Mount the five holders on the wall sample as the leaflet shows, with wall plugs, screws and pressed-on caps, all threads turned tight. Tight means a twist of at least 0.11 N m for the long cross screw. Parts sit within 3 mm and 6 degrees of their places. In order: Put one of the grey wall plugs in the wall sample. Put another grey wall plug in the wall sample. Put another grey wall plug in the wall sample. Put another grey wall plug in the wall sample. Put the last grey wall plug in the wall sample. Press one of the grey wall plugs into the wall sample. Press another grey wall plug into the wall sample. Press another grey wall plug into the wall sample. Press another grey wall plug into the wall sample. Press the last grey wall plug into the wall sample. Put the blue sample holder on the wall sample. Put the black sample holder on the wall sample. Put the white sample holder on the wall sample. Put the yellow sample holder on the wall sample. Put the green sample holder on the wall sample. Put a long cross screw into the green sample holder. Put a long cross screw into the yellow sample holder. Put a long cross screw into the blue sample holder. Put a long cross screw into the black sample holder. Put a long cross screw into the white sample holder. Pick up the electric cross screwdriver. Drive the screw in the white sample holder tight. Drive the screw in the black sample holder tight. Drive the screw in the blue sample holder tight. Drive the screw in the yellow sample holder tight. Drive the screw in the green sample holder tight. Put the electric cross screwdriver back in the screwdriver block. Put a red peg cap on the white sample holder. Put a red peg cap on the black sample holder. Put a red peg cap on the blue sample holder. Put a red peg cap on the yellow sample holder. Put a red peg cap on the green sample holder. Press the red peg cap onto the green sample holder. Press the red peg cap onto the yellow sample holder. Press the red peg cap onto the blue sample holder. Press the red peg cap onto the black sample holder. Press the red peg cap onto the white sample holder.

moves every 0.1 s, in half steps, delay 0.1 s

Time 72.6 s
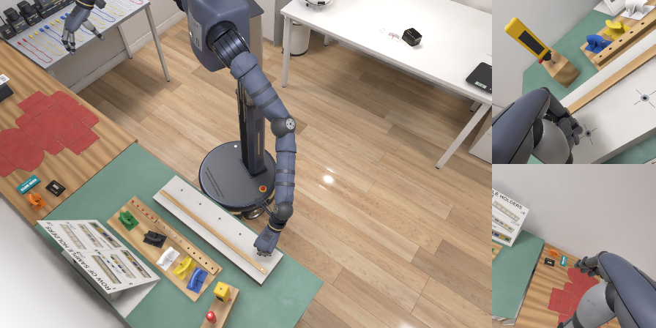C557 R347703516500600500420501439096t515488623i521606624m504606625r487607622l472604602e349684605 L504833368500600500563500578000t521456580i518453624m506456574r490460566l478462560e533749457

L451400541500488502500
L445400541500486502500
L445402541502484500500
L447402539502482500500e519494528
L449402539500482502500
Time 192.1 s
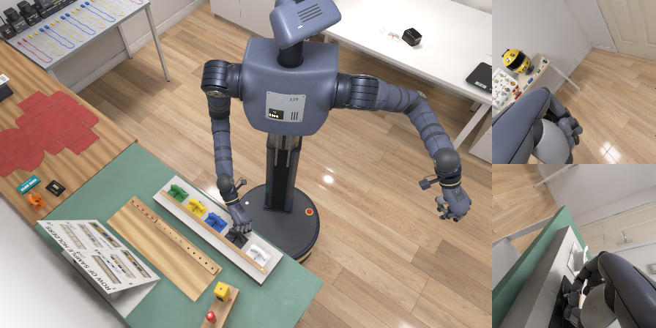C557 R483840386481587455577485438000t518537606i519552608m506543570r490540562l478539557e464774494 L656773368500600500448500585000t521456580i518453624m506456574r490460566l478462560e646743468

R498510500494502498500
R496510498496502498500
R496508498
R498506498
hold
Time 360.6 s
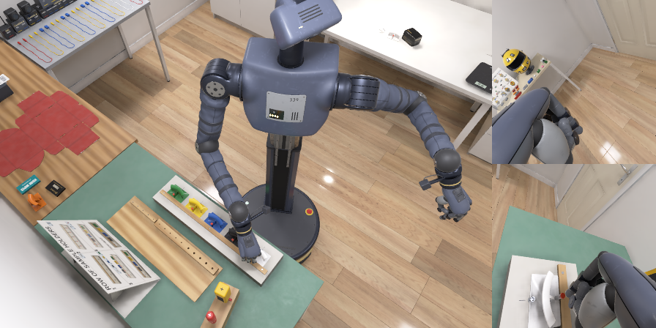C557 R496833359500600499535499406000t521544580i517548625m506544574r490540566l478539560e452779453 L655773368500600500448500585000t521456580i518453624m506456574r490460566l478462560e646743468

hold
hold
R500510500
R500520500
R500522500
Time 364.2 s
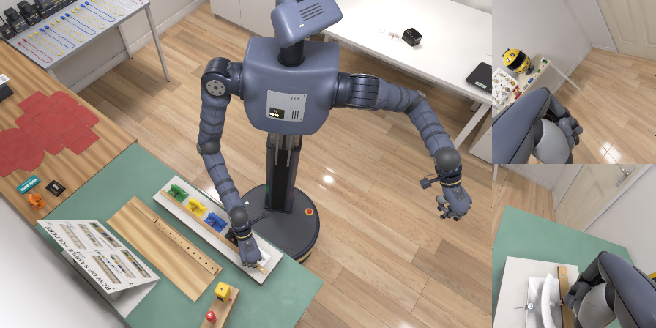C557 R497838355502600497535497406000t521544580i520536619m506544574r490540566l478539560e454779450 L656773369500600499448500585000t521456580i518453624m506456574r490460566l478462560e646743468

R491502526i497517507
R494486520i497516506
R496476510i498512504
R500478502i499503501
Ri500497499
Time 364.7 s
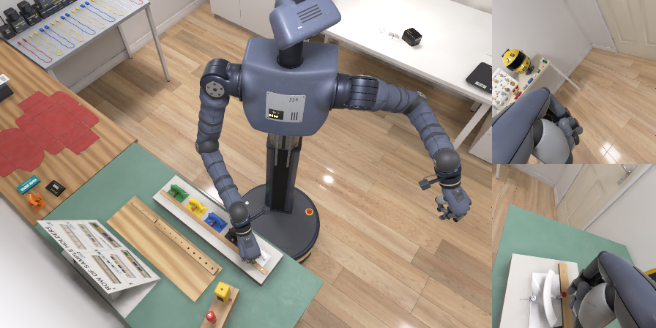C557 R496834359500600499535499406000t521544580i516554626m506544574r490540566l478539560e452779453 L655773368500600500448500585000t521456580i518453624m506456574r490460566l478462560e646743468

Ri501495499
Ri501495499
R500494500
R506470508
R514442516
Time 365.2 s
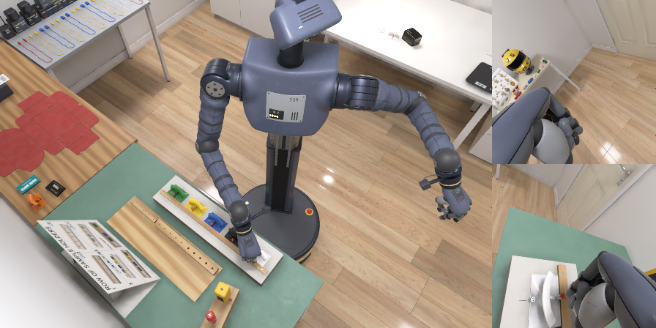C557 R497831359500600499535499406000t521544580i517547624m506544574r490540566l478539560e452779454 L655773368500600500448500585000t521456580i518453624m506456574r490460566l478462560e646743468

R523420527
R529410537
R533408541
R531416537
R521452527
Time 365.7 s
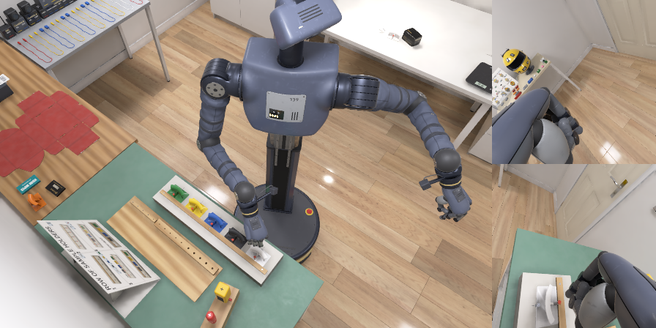C557 R505806369500600498535498406000t521544580i517547624m506544574r490540566l478539560e454780457 L656773368500600500448500585000t521456580i518453624m506456574r490460566l478462560e646743468

R512490514
hold
hold
hold
hold
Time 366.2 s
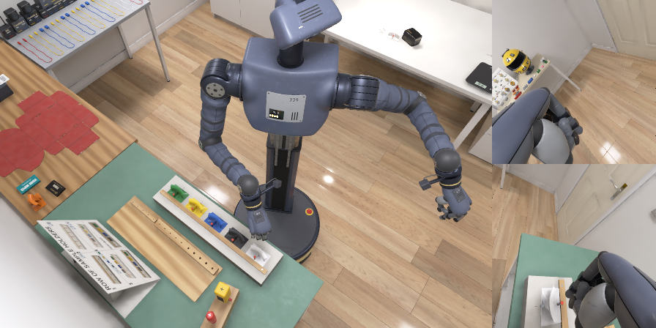C557 R506806370500600499535499406000t521544580i517547624m506544574r490540566l478539560e455780458 L656773368500600500448500585000t521456580i518453624m506456574r490460566l478462560e646743468

hold
Rt500500507i499509503m500500504r500500501
Rt498493527i498522504m499501520r500498513l500498505
Rt496470542i500541503m498522542r499507537l500500526
Rt495447535i502548499m498555545r497544553l497525546
Rt496452518i503535498m499554530r498562542l493555540
Rt498470501i502523495m500537509r499553518l494564516
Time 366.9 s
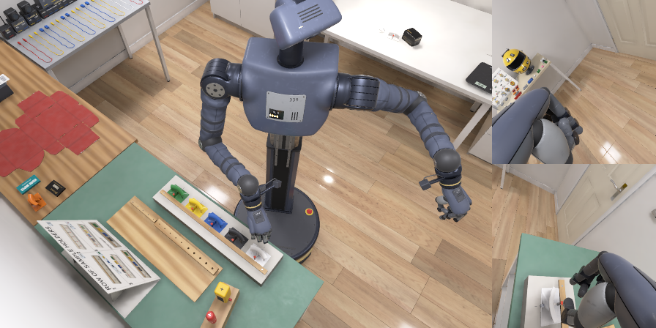C557 R506806370500600499535499406077t516499626i518596627m504588625r488575621l474560606e455780458 L656773368500600500448500585000t521456580i518453624m506456574r490460566l478462560e646743468

Rt499489497i503510497m500519500r500531500l498540498
Rr500513498l500518493
Rm500506500l500506497
Rl500504498 Lt500500504i499494502m500500502
Lt499503520i498478505m499498516r499502508l500501502
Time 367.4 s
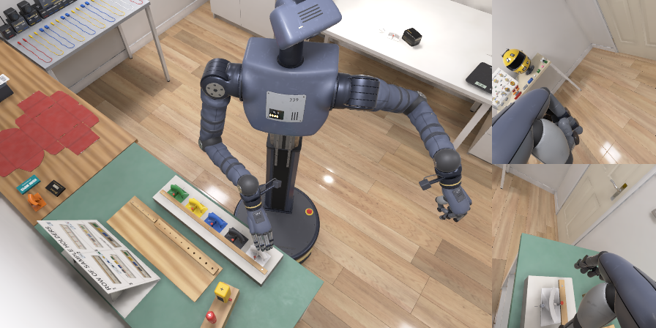C557 R506806370500600499535499406096t515488623i521605624m504606625r488606622l472604603e455780458 L656773368500600500448500585000t521456580i518453624m506456574r490460566l478462560e646743468

Lt497522540i499460504m498484537r498495532l501501519
Lt495550539i503451499m498451547r497464553l498484542
Lt496553522i503466497m499442533r494439546l494449544
Lt497537503i504478495m500460514r498442523l494438524
Lt499515497m500479500r502465502l496452502
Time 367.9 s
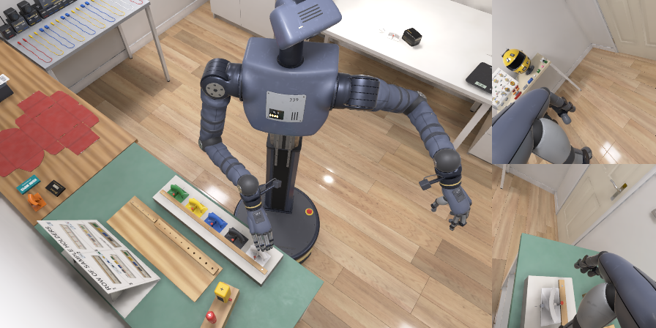C557 R506806370500600499535499406096t515488623i521605624m504607625r488607622l472604602e455780458 L656773368500600500448500585083t516504625i519403627m504407626r485417623l474432608e646743468

Lm500491500r502485498l500479494
Li501494498l501493497
Lm500497500l500496498
Ll500497498
hold
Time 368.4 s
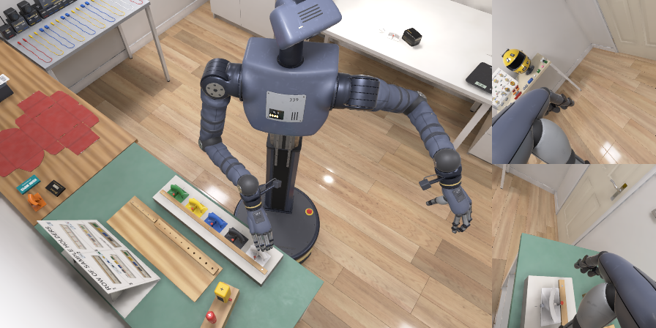C557 R506806370500600499535499406096t515488623i521605624m504607625r488607622l472604602e455780458 L656773368500600500448500585096t515512623i521397625m504394626r487393622l472397603e646743468

hold
Ll500501501
hold
Ll500501501
Ll500499499
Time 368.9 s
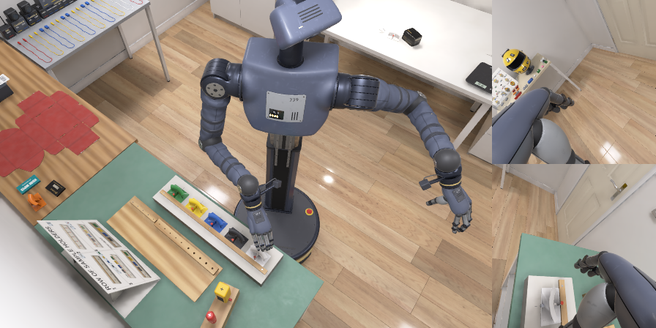C557 R506806370500600499535499406096t515488623i521605624m504607625r488607622l472604602e455780458 L656773368500600500448500585096t515512623i521397625m504393625r487393622l472397603e646743468

hold
hold
hold
hold
hold
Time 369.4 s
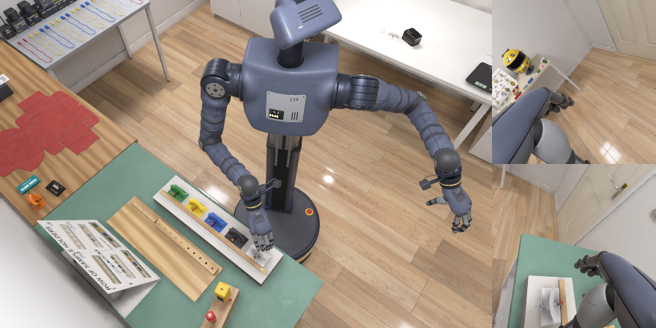C557 R506806370500600499535499406096t515488623i521605624m504607625r488607622l472604602e455780458 L656773368500600500448500585096t515512623i521397625m504393625r487393622l473399604e646743468

done
